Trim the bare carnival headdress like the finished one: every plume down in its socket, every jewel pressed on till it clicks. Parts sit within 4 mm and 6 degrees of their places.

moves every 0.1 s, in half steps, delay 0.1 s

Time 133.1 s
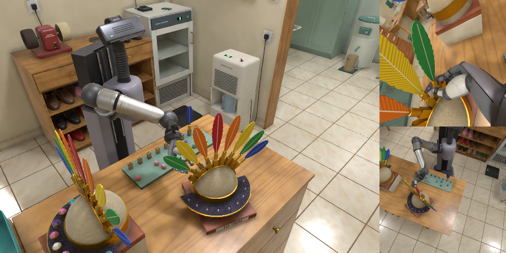C535 R494663426577522440441562448012t513522604i513557605m505536558r491534553e407618475

R498542606487504519500m500501503
R519558612485504523500m500500502r500500501
R522566615485502526500
R514562619485498526500m500500501
R493550624488494523500
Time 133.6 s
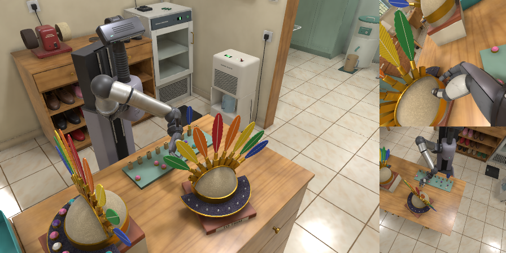C535 R496674448571528436431546444013t513521604i512558605m506536562r492534555e420613484

R477538627490490522500
R461530627493488522500
R454524628493488522500
R454520628493488522500
R458518630493488522500
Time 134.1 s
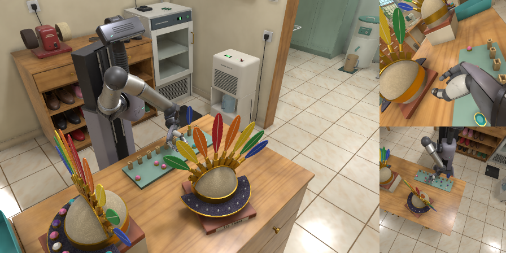C535 R489681475571535439430531436013t513521604i512558605m506536562r492534555e428609494

R468516632490490522500
R481516635490490522500
R495514627488492520500
R506510618489494518500
R514508603489496515500
